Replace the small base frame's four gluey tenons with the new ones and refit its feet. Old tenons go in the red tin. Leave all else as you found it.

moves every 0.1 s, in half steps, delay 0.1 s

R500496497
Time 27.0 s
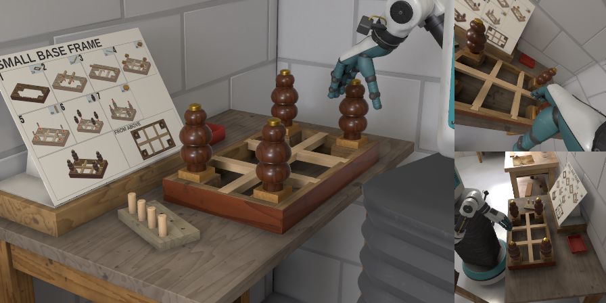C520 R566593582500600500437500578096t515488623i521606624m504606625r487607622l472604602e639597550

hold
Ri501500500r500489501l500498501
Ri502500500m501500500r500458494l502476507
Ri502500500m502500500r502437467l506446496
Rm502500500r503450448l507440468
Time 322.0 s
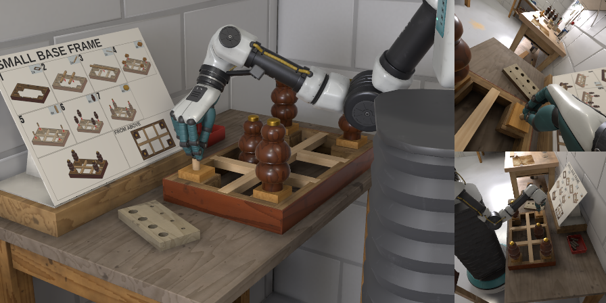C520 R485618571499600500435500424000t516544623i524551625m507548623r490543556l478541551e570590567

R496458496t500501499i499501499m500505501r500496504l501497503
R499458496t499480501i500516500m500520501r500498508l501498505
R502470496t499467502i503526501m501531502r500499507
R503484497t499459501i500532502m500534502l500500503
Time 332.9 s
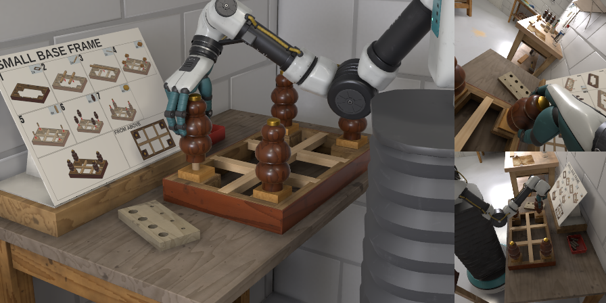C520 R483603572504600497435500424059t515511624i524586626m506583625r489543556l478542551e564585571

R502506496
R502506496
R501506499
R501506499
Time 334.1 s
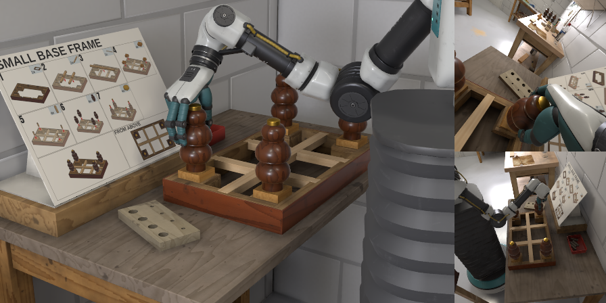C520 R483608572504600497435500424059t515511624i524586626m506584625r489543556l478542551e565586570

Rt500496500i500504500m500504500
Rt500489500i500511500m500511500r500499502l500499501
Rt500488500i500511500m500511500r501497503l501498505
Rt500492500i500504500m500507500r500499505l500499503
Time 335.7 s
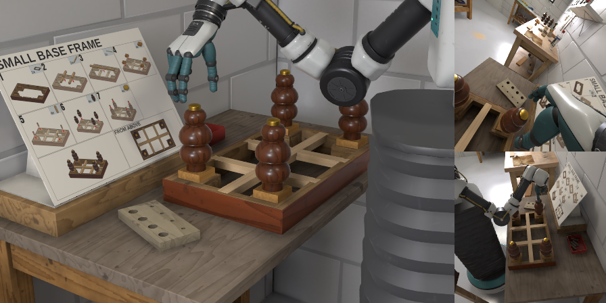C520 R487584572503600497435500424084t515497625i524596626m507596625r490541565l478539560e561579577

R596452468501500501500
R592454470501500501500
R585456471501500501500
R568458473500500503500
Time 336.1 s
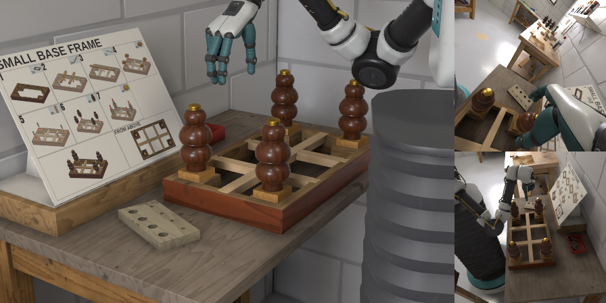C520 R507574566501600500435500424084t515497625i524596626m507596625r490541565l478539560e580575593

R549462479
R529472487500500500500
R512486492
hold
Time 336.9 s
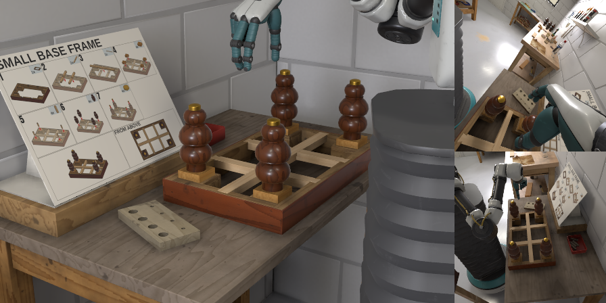C520 R516568563500600500435500424084t515497625i524596626m507596625r490541565l478539560e596555610

R496498496
hold
R496498496
hold
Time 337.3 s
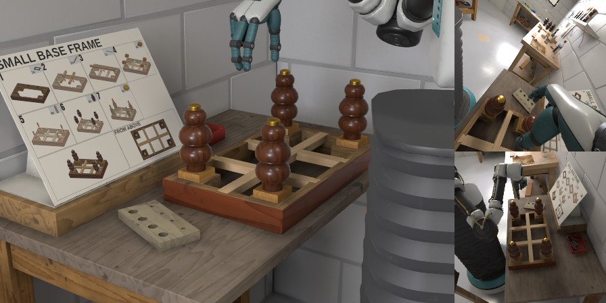C520 R516568563500600500435500424084t515497625i524596626m507596625r490541565l478539560e595556609

hold
hold
hold
hold
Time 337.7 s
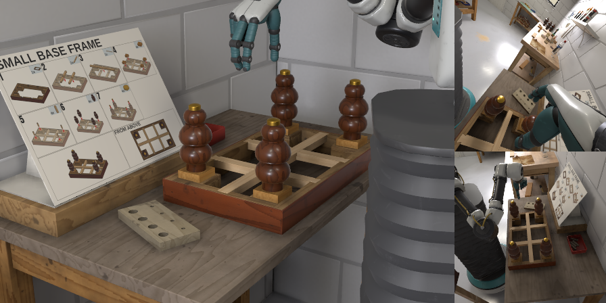C520 R516568563500600500435500424084t515497625i524596626m507596625r490541565l478539560e595557609

hold
hold
hold
hold
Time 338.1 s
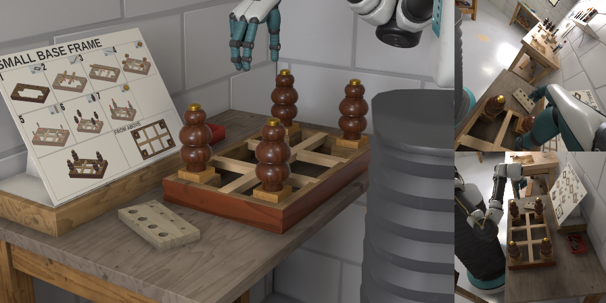C520 R516568563500600500435500424084t515497625i524596626m507596625r490541565l478539560e595557609

done
